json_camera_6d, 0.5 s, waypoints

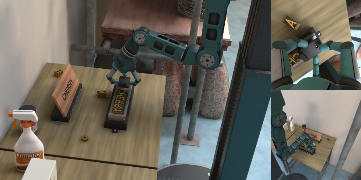R -46 -42 1781, -3 61 79, 92 -30 26, 40, tips 0 -33 138, 15 9 131, -29 17 138. Camera 1791, 6 -83 -56
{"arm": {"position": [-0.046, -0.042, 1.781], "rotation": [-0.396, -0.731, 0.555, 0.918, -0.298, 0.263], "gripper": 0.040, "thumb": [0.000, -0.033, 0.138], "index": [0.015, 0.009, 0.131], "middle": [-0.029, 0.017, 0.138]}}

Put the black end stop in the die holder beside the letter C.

{"arm": {"position": [-0.047, -0.030, 1.787], "rotation": [-0.402, -0.711, 0.577, 0.915, -0.300, 0.268], "gripper": 0.025, "thumb": [0.000, -0.021, 0.132], "index": [0.015, 0.009, 0.131], "middle": [-0.014, 0.008, 0.129]}}
